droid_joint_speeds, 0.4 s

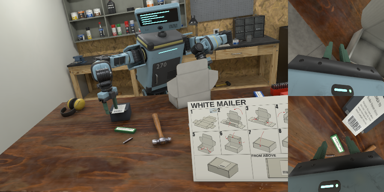R joints 129 66 -112 56 -80 90 -38, 502 -627 125, 0 2 -100, -46 89 2, 60. L joints 119 34 -95 124 -117 88 -84, 483 114 131, 53 4 -84, 8 -100 0, 22. Torso joints 452. Base. Camera 1640 -898 633, -86 36 -37, 44 89 -15

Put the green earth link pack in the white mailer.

[0.00, 0.00, 0.00, 0.01, 0.00, 0.00, 0.01, 0.46, 0.00, 0.01, 0.00, 0.00, 0.00, 0.00, 0.00, 0.80, 0.000, -0.006, -0.069, 0.320]
